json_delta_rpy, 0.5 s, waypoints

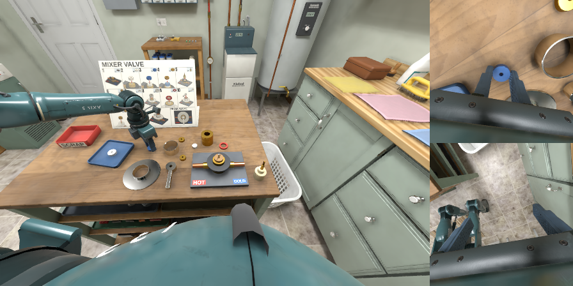R 311 -438 255, 0 0 -100, 0 -100 0, 110. L 479 353 17, -1 1 -100, -54 -84 0, 31. Base. Head 10 46. Camera 109 14 469, 69 12 -72, 17 -99 0

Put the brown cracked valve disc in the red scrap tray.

{"right": {"position": {"x": 0.0, "y": 0.2, "z": 0.2}}, "left": {"position": {"x": 0.0, "y": -0.1, "z": 0.0}, "grip": 0.44}, "base": {"forward": -0.3, "left": 0.1, "turn_left": 0.0}}
